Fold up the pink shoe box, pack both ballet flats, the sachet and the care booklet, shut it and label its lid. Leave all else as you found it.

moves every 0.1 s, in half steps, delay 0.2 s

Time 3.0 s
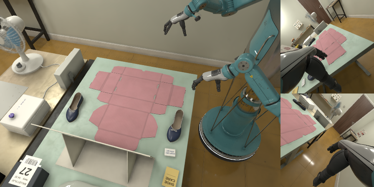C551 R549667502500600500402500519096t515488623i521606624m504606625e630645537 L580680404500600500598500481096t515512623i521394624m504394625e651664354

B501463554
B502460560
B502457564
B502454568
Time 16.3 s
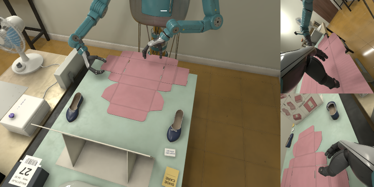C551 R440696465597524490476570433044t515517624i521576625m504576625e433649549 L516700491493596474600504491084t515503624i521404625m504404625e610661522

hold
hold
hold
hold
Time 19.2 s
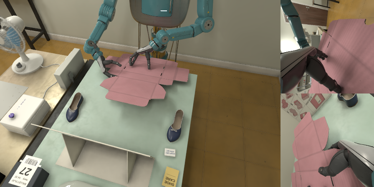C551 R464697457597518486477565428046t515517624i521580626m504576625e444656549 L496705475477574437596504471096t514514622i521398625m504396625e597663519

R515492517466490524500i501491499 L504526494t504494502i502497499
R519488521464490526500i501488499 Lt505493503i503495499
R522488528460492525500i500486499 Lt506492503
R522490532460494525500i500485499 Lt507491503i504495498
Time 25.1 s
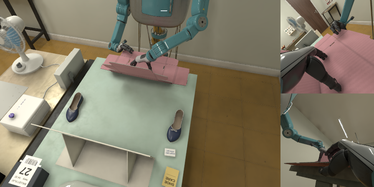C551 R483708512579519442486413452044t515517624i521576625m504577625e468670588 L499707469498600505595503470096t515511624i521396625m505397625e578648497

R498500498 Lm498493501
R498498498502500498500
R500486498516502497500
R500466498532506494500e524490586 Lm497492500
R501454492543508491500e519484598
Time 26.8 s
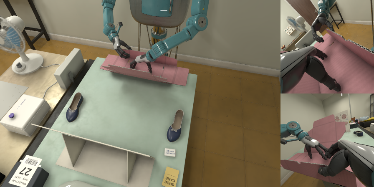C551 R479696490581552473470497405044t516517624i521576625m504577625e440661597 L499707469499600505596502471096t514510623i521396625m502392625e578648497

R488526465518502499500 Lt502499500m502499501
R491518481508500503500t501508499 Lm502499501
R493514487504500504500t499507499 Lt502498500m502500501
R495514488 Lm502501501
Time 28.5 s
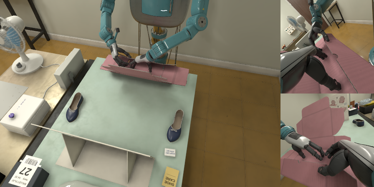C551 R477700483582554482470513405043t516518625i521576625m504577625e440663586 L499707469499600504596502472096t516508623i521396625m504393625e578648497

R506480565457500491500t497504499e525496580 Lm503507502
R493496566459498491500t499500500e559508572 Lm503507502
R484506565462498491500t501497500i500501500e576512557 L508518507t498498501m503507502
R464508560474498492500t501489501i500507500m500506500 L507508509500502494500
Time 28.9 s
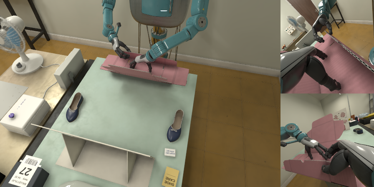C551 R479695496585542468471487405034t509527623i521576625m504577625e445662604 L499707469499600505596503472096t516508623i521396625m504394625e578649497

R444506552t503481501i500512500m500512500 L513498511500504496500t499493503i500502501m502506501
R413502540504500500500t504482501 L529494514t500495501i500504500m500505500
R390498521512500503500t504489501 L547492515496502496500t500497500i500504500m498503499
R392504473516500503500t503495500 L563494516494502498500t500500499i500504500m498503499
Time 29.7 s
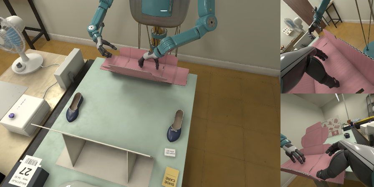C551 R450697498585542468471487405068t515505624i521588625m504588625e438659603 L513705474501600501595499469083t515501625i521404626m504402625e593651500

R473522396518502507500e478486388 L502520500t500509499i500494499m500499500
R483516427514502507500e487488421 Lt499510499
R491510455510502505500e495492456 Lt499511499i500495499
R495504482e497494482 Lt499511498m499497501
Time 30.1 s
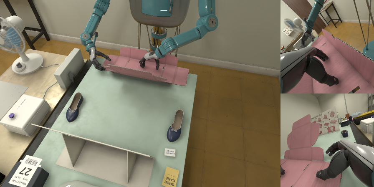C551 R443702475584548473471498404068t515505624i521588625m504588625e432658577 L513707474500600501595500469075t516496625i521406626m504405625e594652500

R498502494 Lt500506499i501500500m499497502
Lt500504499i500501500
Lt500502499
Lt500499500m499497502
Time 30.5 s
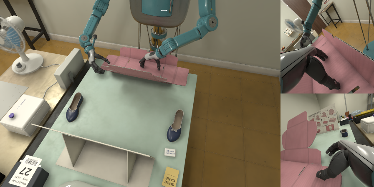C551 R442702471582550474470500405068t515505624i521588625m504588625e431656571 L513707474499600501595501469088t515507624i521403625m504405624e594652501

hold
Lt500498500m499497502
R500504498 Lt500497500m499497502
Lm499496502
Lt501497501
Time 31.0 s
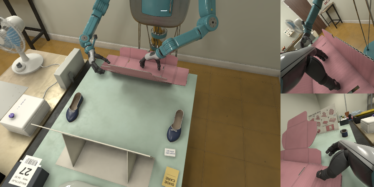C551 R442703472582550474470500405068t515505624i521588625m504588625e431657571 L513707474498600501595502469087t515507624i521404625m504404625e595652501

Lt501497501
Lm498496502
hold
R508504495 Lt501497501
R525506488
R539508483 Lm498495502
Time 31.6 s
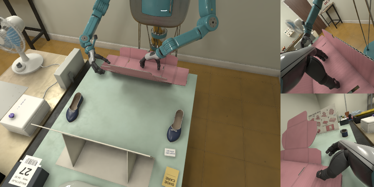C551 R443703471582550474470500405068t515505624i521588625m504588625e432657570 L513707474498600501595502469084t515503624i521404625m504404626e595652501

R543510481
R538502495 Lt500498500m498495501
R527486520
R523476542500498500500
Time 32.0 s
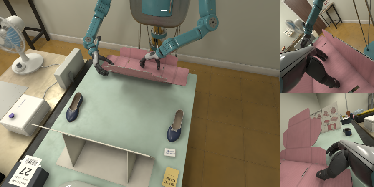C551 R449704469582550474470500405068t515505624i521588625m504588625e434658569 L513707474498600501595502469083t516502625i521404625m504404626e595652501

R525472548 Lm498494500
R535476541500498498500
R544478533i500499501
R551482522500498498500
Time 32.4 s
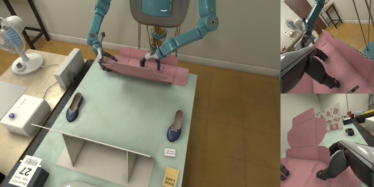C551 R455700475582551474470500404068t515505624i521589625m504588625e432658579 L513707474498600501595502469083t515502624i521404625m504404626e595652501

R555488512i500498501e495498516 Lm499494501
R558496500500498500500
R559502488500496500500i500497500
R556506474
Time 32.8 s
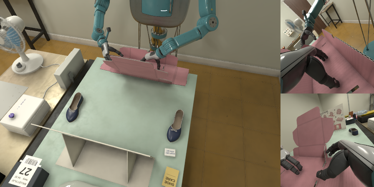C551 R465696481583550475471500404069t515505624i521590626m504588625e431658586 L513707474499600501595501469083t515502624i521404625m504404625e595652501

R550512465 Lt499499500
R541514465500498500500
R528514468 Lt499500500
R516512477i500501500
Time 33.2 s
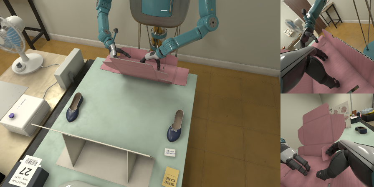C551 R477697477583550476473500404067t515505624i521587626m504588625e434660581 L513707474499600501595501469083t515502624i521404625m504404625e595652501

R507508486
hold
hold
R492500501t500507500i500496500m500494500
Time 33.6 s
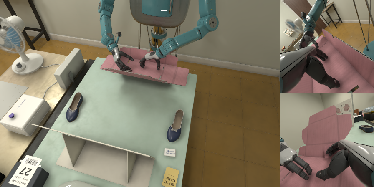C551 R481699472583550477473500404068t515505624i521588626m504588625e438662576 L513707474499600501595501469084t515502624i521404625m504404625e595652501

R479500509t500513500i500490500m500489500
R450498525i500489500m500489500
R415494542500502500500t500504500i500496500m500495500
R394492561t500503500i500497500m500497500
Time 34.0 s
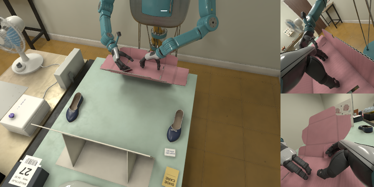C551 R480699473583550477473500404056t515512624i521583626m504582625e437661577 L513707474499600501595502469084t515502624i521404625m504404625e595652501

R390494577500502500500t500505500i500495499 Lt499500500
R405502594t501514498i500489498m500495499 Lm498493501
R430510607500502498500t500501500i500498500m500499500
R475516603t499496501i500503501 Lt499501500
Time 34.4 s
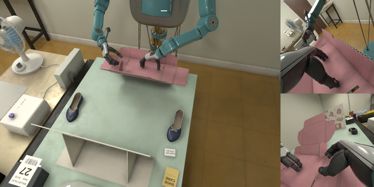C551 R460698485583551475472500404042t515518624i521576625m504576625e429657589 L513707474499600501595502469084t515502624i521404625m504404625e595652501

R524520584500502498500t499493501i500505501m500502501
R557520548
R564514508m500501500
R548504473t500501500i500499500m500499500
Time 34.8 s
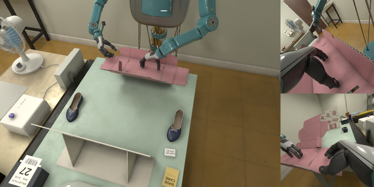C551 R454700505583550474470500405040t515520624i521574626m504575625e430653607 L513707474499600501595502469084t515503624i521404625m504404625e595652501

R519496451500498500500 Lm499493501
R502492442502496500500t500502500
R502490442502494500500t501509499i500494499m500497499
R512492447500494500500t501516497i500490498m500495499e488504447
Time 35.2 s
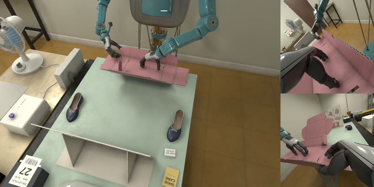C551 R463701501583550475471499404040t515519624i521574626m504574626e432656603 L513707474499600501595502469084t515503624i521404625m504404625e595652501

R526496450500496500500t502524494i500485497m500493498e495506452
R535498454500496500500t502518495i500490498
R545500461500494500500t501505499i500499500m500499500 Lm499492501
R552502471500494500500t501501501i500498500m500497500
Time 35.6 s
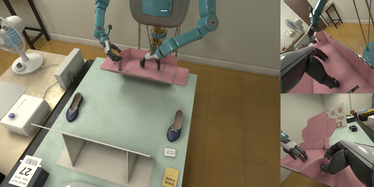C551 R467699491584550478475500403013t516536621i521561623m504568624e431657592 L513707474499600501595502469084t515503624i521404625m504404625e595652501

R557506482500494502500t500494503i500501501m500498501 Lt500501500
R561508494t499485504i500506502m500500501
R560510504500496500500t499484504
R549510513500496500500t499486503
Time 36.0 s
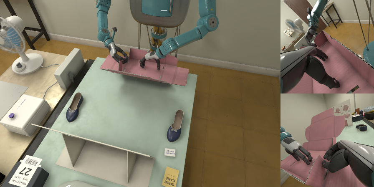C551 R478700486585550482479500402012t516537622i521561624m504565624e434660587 L513707474499600501595502469084t515503625i521404625m504404625e595652501

R533510514500496500500t499491501
R517506509
Rt500498500 Lt500501500m498492501
Rt500501500
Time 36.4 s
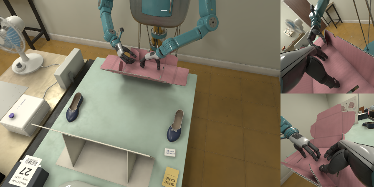C551 R487701488585550484481500402030t515522625i521567625m504567625e436661588 L513707474499600501595502469084t515503625i521404625m504404625e595652501

Rt500502500
R488500501t500500499i500502500m500502500
R464496506t500500499 Lt500501499
R437494510t500495499i500506500m500506500
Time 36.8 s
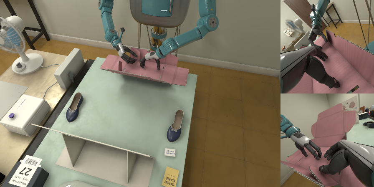C551 R488701489585550484482500402030t515522625i521567625m504567625e436661589 L513707474499600501595502469084t515503625i521404625m504404625e595652501

R417492514t500493500i500506500m500506501
R409494518m500505500
R406494520t500499500m500502500
R423496517t500502500
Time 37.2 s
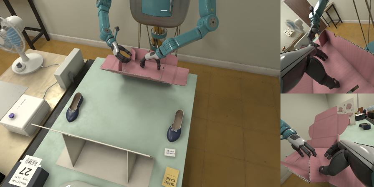C551 R474700491585550484481500402041t515518624i521573625m504573625e431657592 L513707474498600501595502469084t515503624i521404625m504404625e595652501

R453498509 Lm498492500
R480500503
hold
Rt500501500
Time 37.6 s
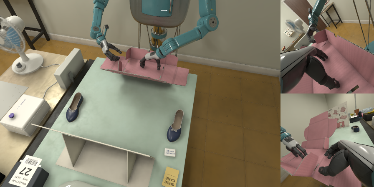C551 R461699494585550484482499402041t515518624i521574625m504574625e429655594 L513707474498600501595502469085t515503624i521404625m504404625e595652501

Lt500500501
hold
R498502504500500498500t500497500i500503500m500503500
R484502525494510494500t500492500i500509500m500509500 Lt501500500
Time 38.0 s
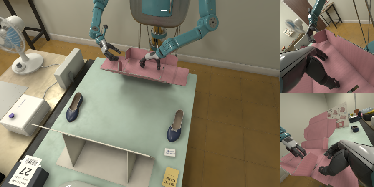C551 R461699495585550484482500402040t515519624i521574625m504574625e428655594 L513707474499600501595502469084t515503624i521404625m504403625e595652501

R471504550489522487500t500486500i500513500m500513500
R459506575481536479500t500488500i500511500m500511500 Lm499493501
R450510589476546474500
R445518596472552470500
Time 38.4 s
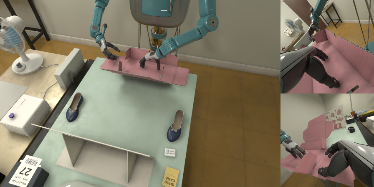C551 R457699501586544473472496404061t515509625i521585626m504585625e436657606 L513707474499600501595501469084t515503625i521404625m504403625e595652501

R448528593470554470500i500501500m500501500
R461552575470556470500
R478576555472552470500
R494582528481536479500
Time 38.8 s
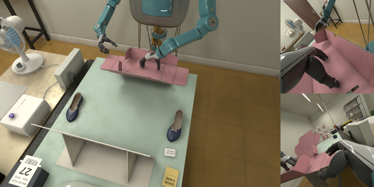C551 R447701517577522441442488420069t515504624i521589625m504589625e456660617 L513707474499600501595501469084t515503625i521404625m504403625e595652501

R504572504491520489500
R515548485496508496500 Lt500500499
R526526474
R532510468
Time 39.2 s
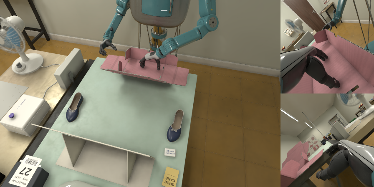C551 R444716524559501419420488441070t515504624i521589626m504589625e469667603 L513707473499600501595501469084t515503625i521404625m504403625e595652501

R535504464 Lm499494502
R535502464e517502491
R532500466 Lt500499501
R522500477 Lt500500501
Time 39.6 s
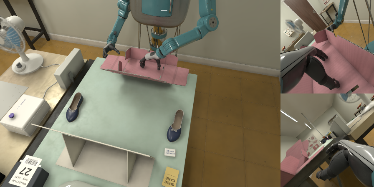C551 R450718517559500419420489441070t515504624i521589626m504589625e472668599 L513707473498600501595502469085t515503624i521404625m504403625e595652501

hold
hold
Lm498494500
hold
